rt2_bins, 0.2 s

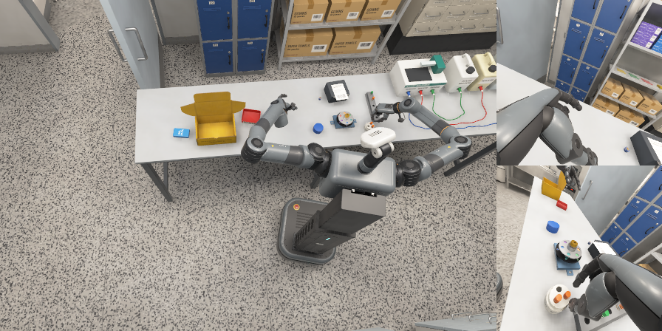R 549 -186 993, -9 4 -99, 40 92 0, 10, tips 17 28 123, 25 64 125, 6 44 75, -13 40 67. L 489 344 1100, 55 -59 -59, -67 -74 11, 53, tips 17 1 123, 28 -93 125, 6 -44 75, -13 -40 67. Base. Camera -555 450 2639, 38 3 -93, 17 -98 3

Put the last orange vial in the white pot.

0 164 127 130 128 127 106 231 128 128 128 128 128 128 128 128 128 128 128 128 128 128 128 128 128 128 114 128 128 128 128 128 128 128 128 128 128 128 128 128 128 128
